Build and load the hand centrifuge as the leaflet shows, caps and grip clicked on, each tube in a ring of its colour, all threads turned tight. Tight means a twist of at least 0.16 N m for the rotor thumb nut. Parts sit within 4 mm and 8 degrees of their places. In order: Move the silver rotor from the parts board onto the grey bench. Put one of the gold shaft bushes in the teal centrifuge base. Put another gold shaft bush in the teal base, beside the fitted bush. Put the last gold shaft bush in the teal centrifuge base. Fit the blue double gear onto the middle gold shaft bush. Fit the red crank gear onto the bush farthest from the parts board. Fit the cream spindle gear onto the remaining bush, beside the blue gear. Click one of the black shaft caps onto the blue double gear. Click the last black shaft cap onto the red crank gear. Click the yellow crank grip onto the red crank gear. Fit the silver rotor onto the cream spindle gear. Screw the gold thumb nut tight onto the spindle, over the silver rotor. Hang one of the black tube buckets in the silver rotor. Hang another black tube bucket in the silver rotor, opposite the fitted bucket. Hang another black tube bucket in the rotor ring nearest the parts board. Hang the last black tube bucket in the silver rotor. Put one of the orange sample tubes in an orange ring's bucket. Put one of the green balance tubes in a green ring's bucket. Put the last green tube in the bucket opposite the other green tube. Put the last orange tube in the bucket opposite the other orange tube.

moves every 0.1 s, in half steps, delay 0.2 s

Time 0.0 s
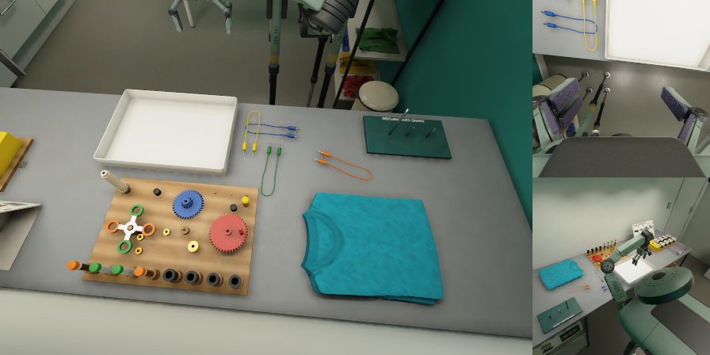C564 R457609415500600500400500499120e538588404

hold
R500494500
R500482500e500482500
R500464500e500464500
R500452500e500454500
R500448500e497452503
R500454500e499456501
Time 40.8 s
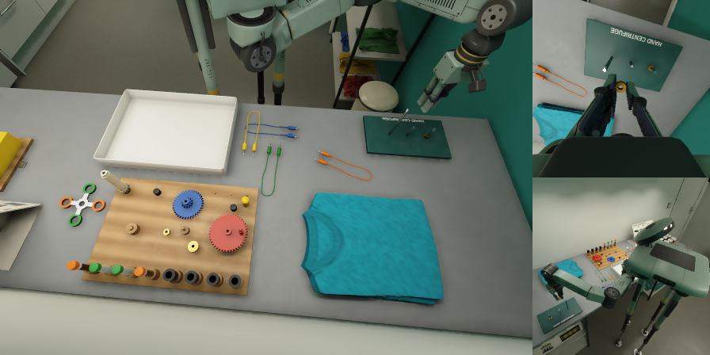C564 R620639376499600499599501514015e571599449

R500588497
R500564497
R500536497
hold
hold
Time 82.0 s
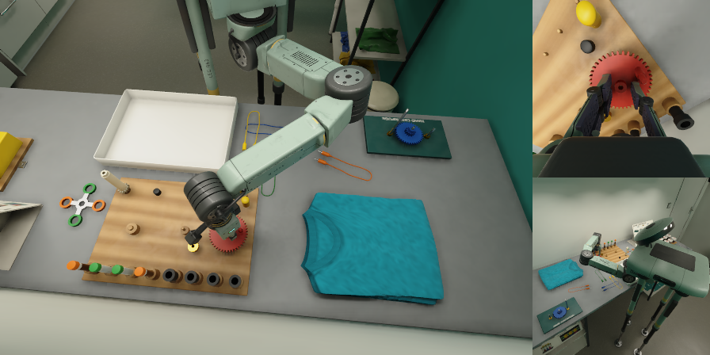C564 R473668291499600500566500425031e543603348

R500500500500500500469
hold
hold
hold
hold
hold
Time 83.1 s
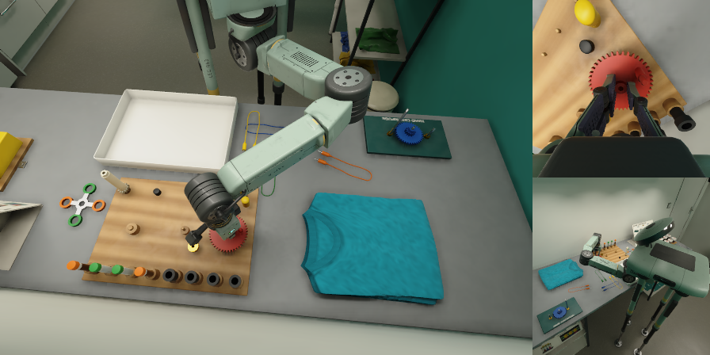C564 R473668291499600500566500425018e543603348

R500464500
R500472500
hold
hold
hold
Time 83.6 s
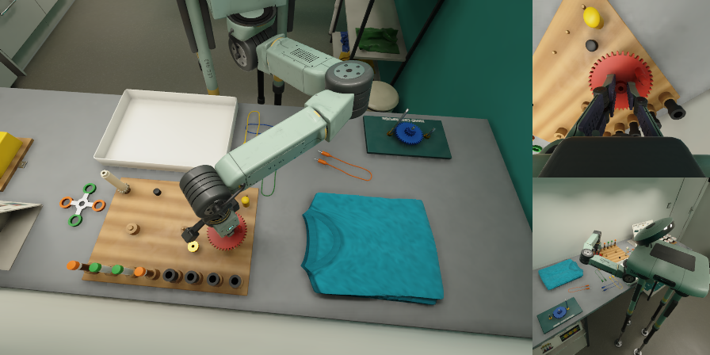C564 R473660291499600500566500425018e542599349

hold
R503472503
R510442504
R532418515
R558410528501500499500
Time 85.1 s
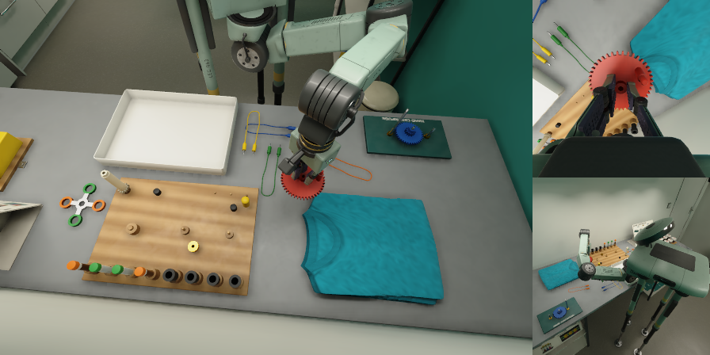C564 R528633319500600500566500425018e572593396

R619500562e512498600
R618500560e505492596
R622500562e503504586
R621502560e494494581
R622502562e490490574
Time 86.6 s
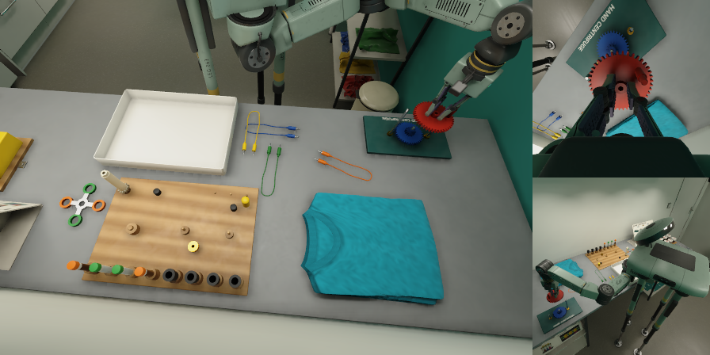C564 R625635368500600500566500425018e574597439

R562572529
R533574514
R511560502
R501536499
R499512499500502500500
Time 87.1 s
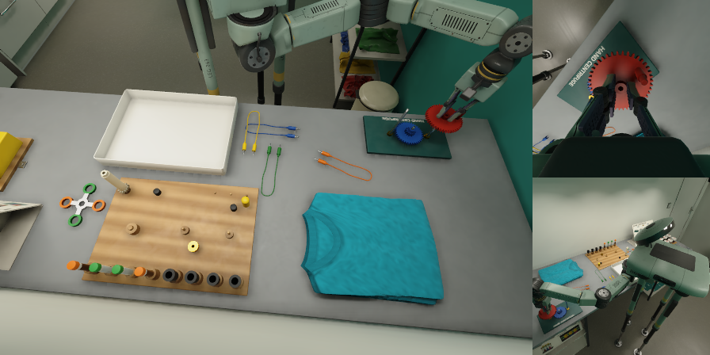C564 R639652376500600500566500425018e576606438

hold
hold
hold
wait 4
R501500499
R500506497
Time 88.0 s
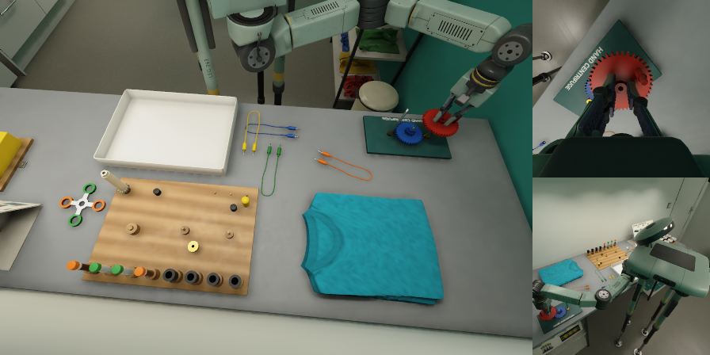C564 R639654375500600500565500424018e576607439

R500510497
R501510499500498500500
R501510499
R500512500
R500512500
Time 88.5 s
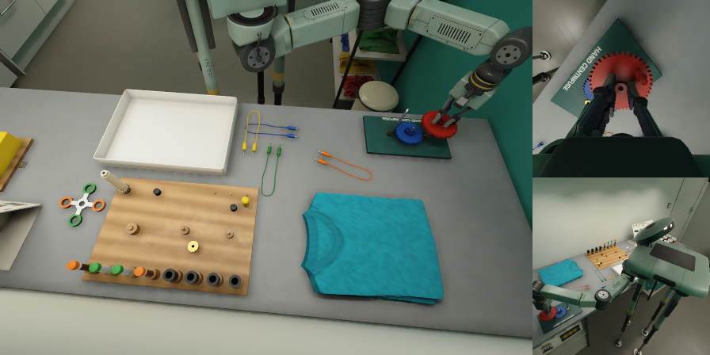C564 R639656375500600500566500425018e576608438

R500510500
R500510500
R500512500
R500512500
R500510500
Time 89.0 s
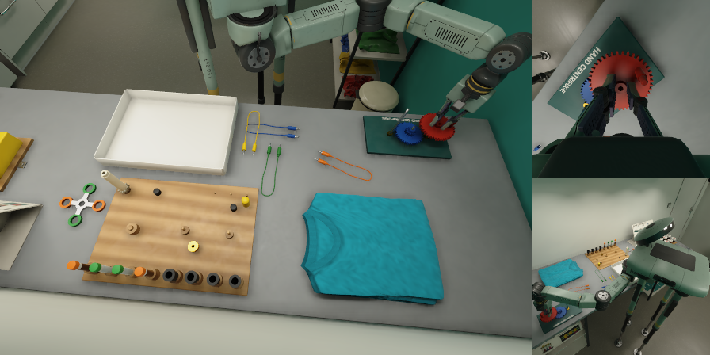C564 R639660375500600500566500425018e576609439

R500510500
R500510500
R500512500
R500512500
R500512500
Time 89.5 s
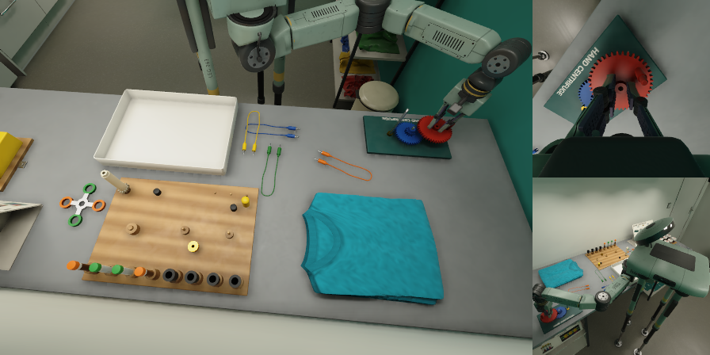C564 R639662375500600500566500425018e577611439

R500510500
R500510500
R500512500
R500512500
R500510500
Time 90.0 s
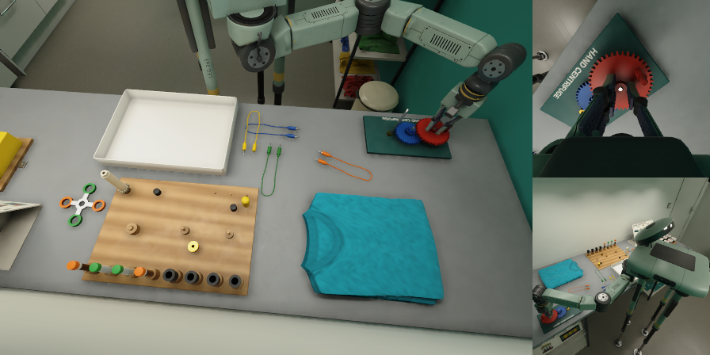C564 R639665375500600500566500425018e577612440

R500508500
R500506500
hold
hold
R500500500501500501513
R499494501
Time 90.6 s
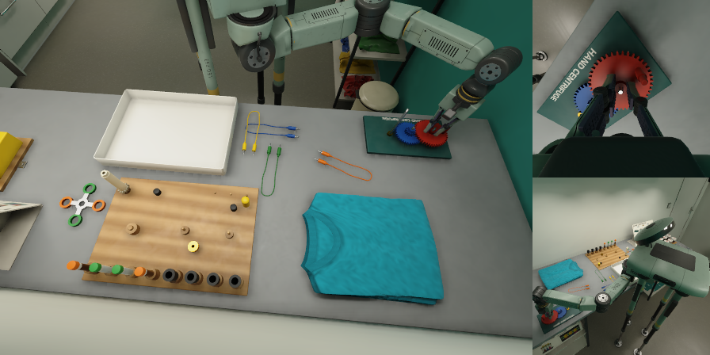C564 R639667375500600500566500425018e577613440

R500470500
R497442500
R484410497
R468390493500500500503
R441390487
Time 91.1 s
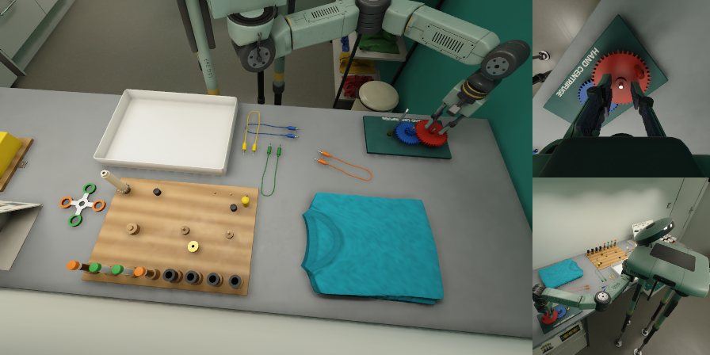C564 R639659375500600501566501425031e576607439

R413406483
R393430479499502501500
R381446476
R374462475
R368472473
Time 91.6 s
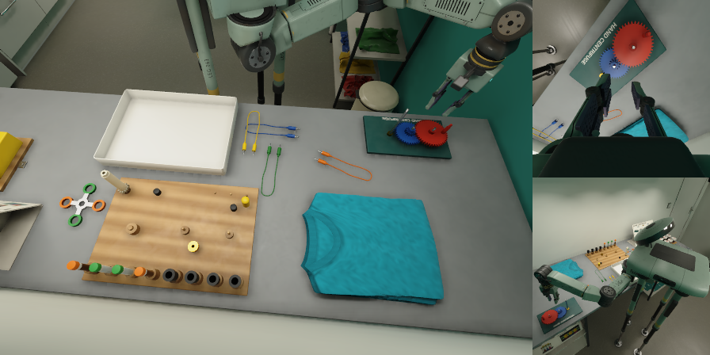C564 R618634371501600500565499424034e571595446

R367484474500502503500
R365490473
R368494473
R365498473
R363500473500502503500e503490481
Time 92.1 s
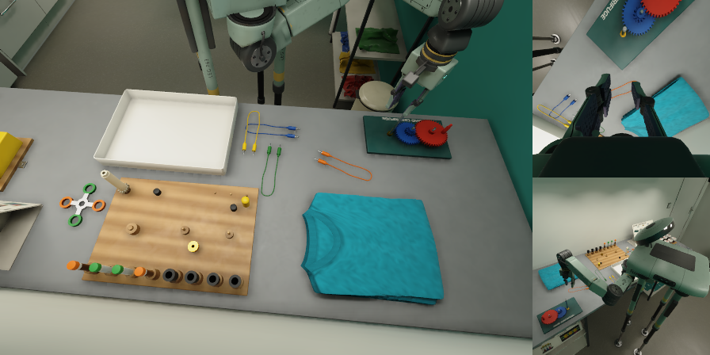C564 R580628363501600500564499423034e567589450

R364500472e512500465
R368502473500502503500e512494457
R364502472e520502440
R363500473499502504500e517498427
R364500472499502504500e519502410
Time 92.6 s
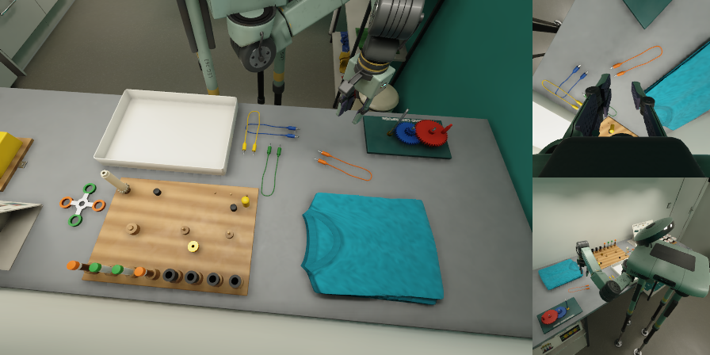C564 R548628357501600501563500422034e569586440

R367500471500502503500e508486402
R364502472500502503500e499480391
R363502473500502503500e493488373
R363500473e488500355
R367500471500502503500e474506347
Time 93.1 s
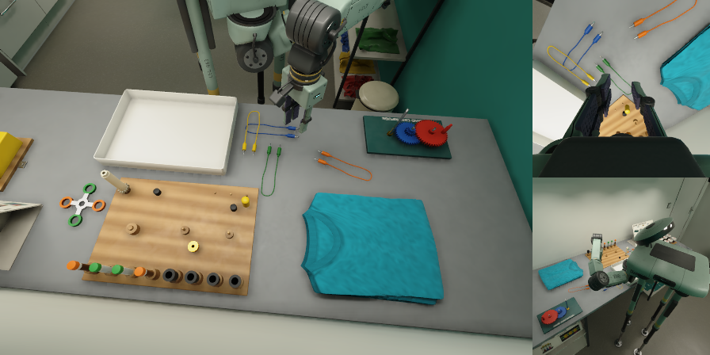C564 R511628350501600501562500421034e570582412

R364500472e456510342
R364500472499502501500e438514342
R364500472e420504355
R361502472499502504500e405504366
R364500472e396512377
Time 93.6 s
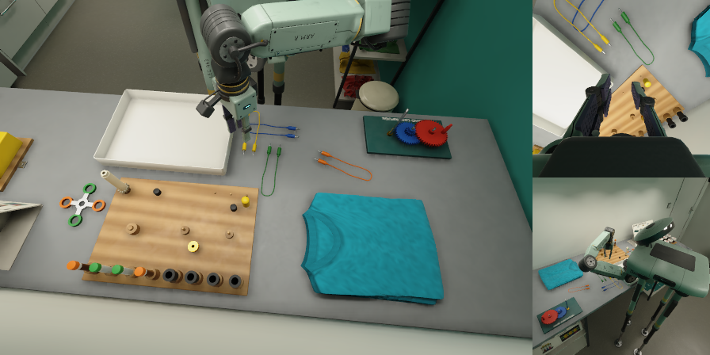C564 R476627343501600501560500420034e555583372

R361500472499502501500e384512387
R364502472499502501500e379504410
R363502473e374514419
R365500473e372512436
R364502472500502503500
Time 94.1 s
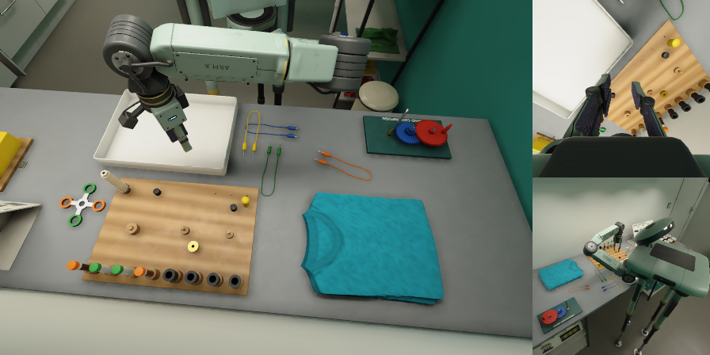C564 R440627336500600501559500419034e524585344

R364502472
R365502473
R365502473
R385514475
R414526482
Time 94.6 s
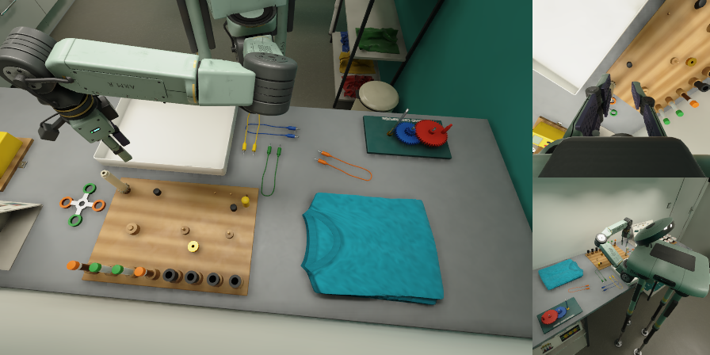C564 R404627329500600501558501419034e489584337

R450540487497502503500
R478548494
R497534497499500501500
hold
hold
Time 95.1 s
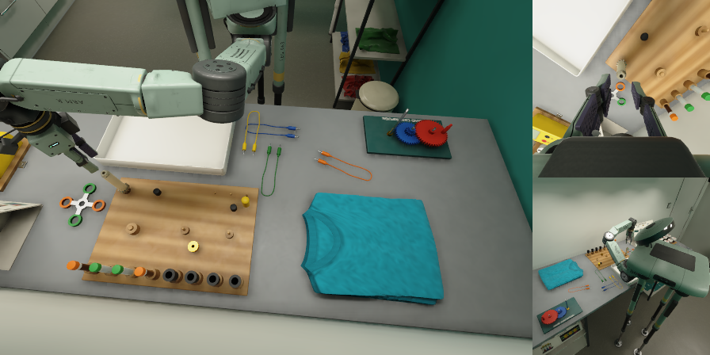C564 R389636326500600501558501418034e478589336

hold
hold
R499524499
R499552499
R501576499
R501580499499500499500
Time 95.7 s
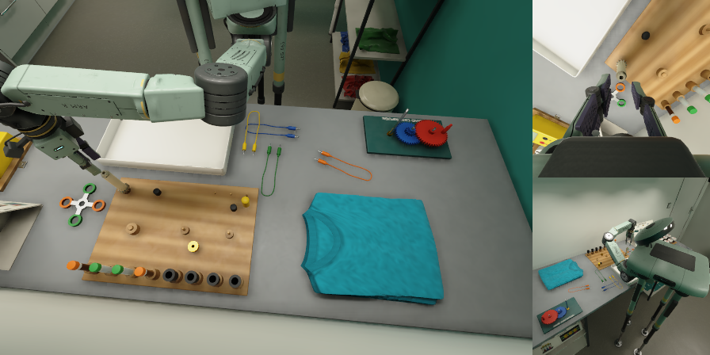C564 R389639326499600500558501418034e478591335

R500564500
R499542501
R500520500
hold
hold
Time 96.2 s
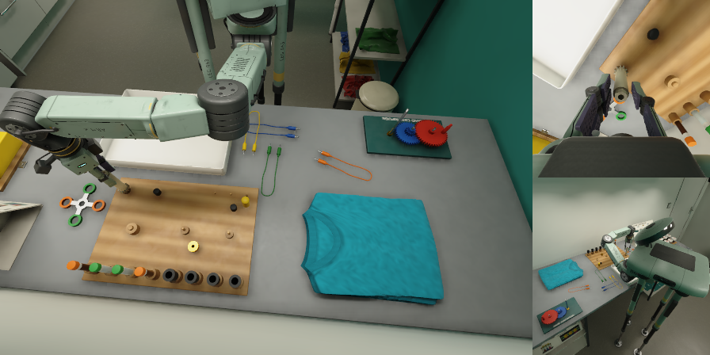C564 R389656326500600500558500418034e479597332

R500498500500500500466
hold
R500500500
hold
hold
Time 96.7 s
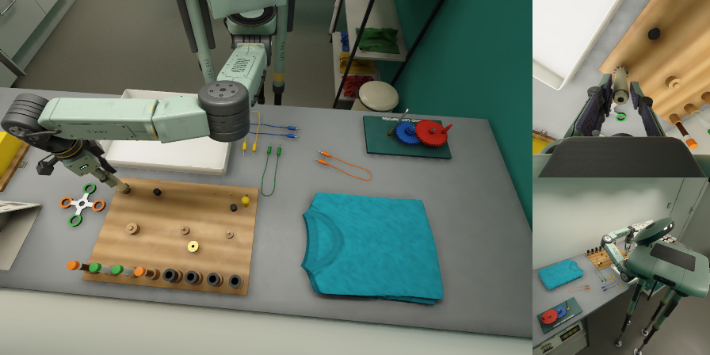C564 R389656326500600500558500418021e479597332

hold
R500498500
R500482500
R500466500
R500458500
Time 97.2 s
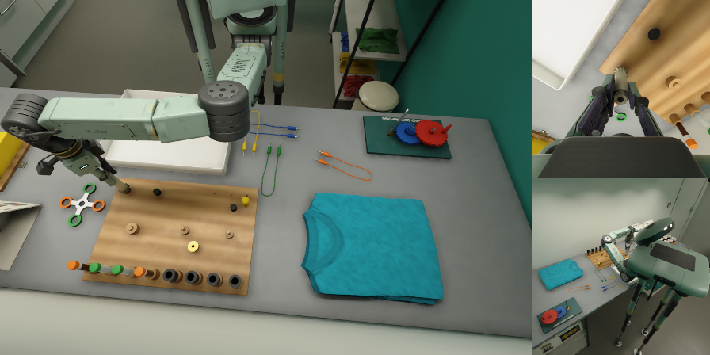C564 R389655326500600500558500418020e479596333

R500462500
R500478500
R500492500
hold
hold
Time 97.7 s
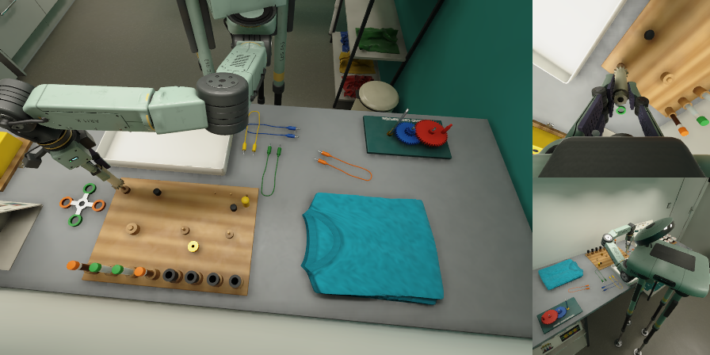C564 R389647326500600500558500418020e479593334

R503472500
R509440502
R532408507
R556396513
R585402520501500499500e572460516
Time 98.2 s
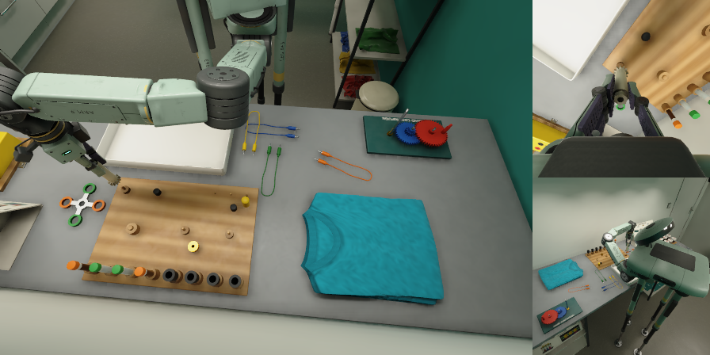C564 R392636326500600499558500419020e481588336

R606420526
R622440529
R630456532
R633470531
R636480531
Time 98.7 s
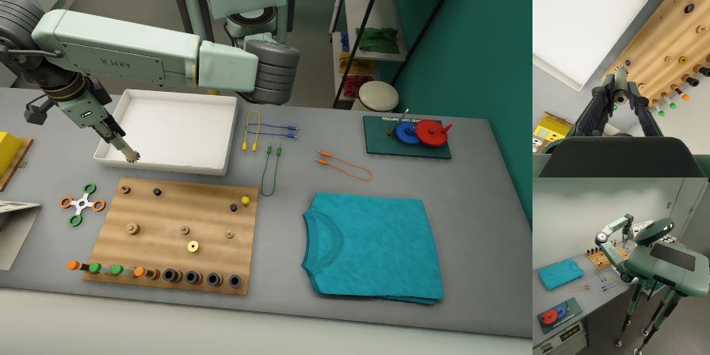C564 R420616333499600499558500419020e507579341

R636488531e619522538
R636492534e617532544
R639496534e619540553
R638500533e613528575
R636502531e613510605
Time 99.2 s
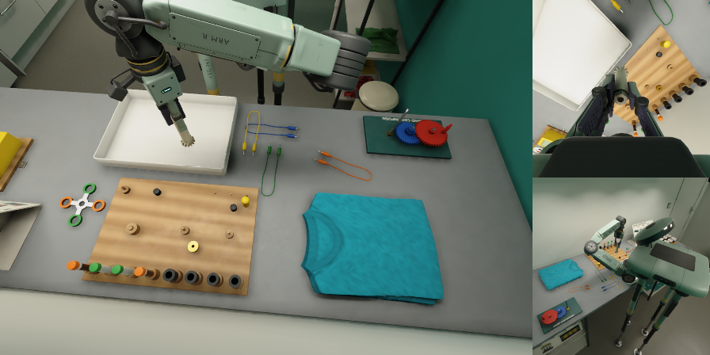C564 R456612342499600499558500419020e540585353

R635500533e607502626
R636500534e596504641
R636500534e579502655
R639500534e561494674
R639500534e543498671
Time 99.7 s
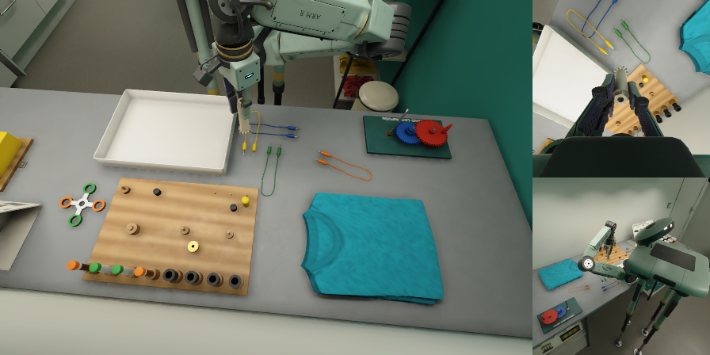C564 R492612350500600500558500419020e567588387

R638500533e521498665
R636502531e500490659
R638500533501500499500e488492645
R636500534e481498617
R639500534e474496603
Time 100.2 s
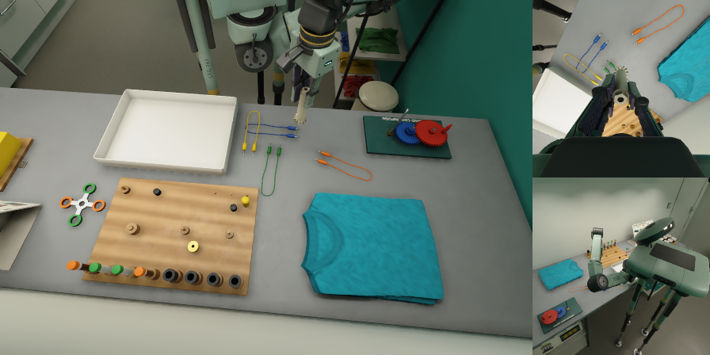C564 R529612359500600500558500418020e571587430

R640500532e472492585
R638500533e478498561
R640502532e482502543
R639502531e486498530
R640500532e495502514
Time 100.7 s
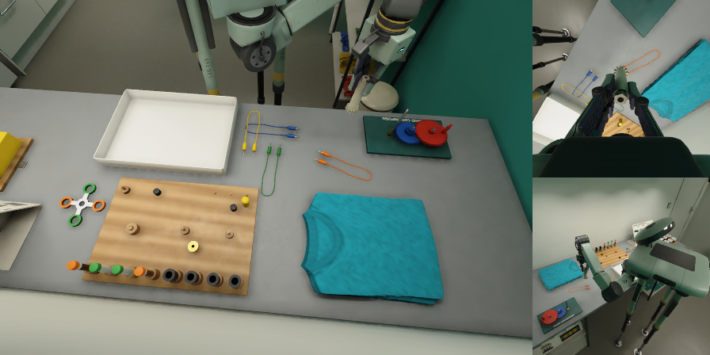C564 R569612369499600500558501418020e566587450

R638500533e499500504
R635504533e503502494
R615512528e502498491
R592526521e505506494
R556540513e507514501
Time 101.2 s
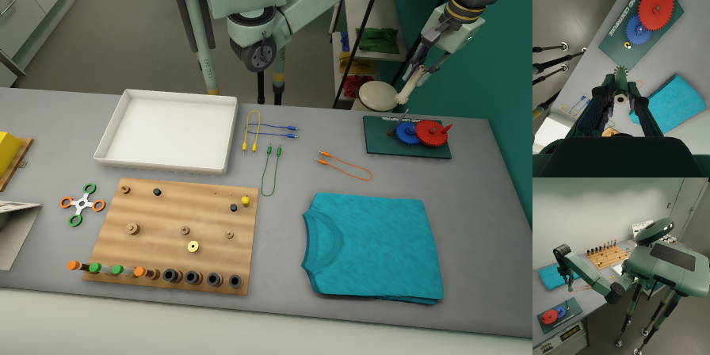C564 R602613377499600500558501419020e565587451

R523548504
R506532500
hold
hold
hold
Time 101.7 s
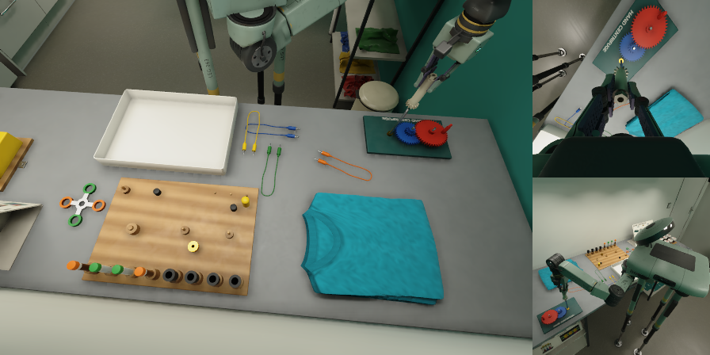C564 R607621378500600500558500418020e567591452

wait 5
R500504500
R500508500
R501510501499500501500
R501510501
R501512501
R500512500
